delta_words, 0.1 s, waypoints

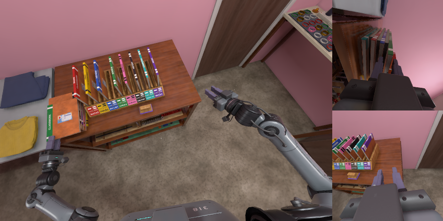R 224 533 315, -44 43 79, 87 0 49, 28. L -638 700 99, -18 0 98, 0 -100 0, 27. Base. Camera 789, 0 93 36, 100 0 0

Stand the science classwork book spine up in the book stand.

R left 1 away 1 L left 1 tipaway 0 close 27 B500501500
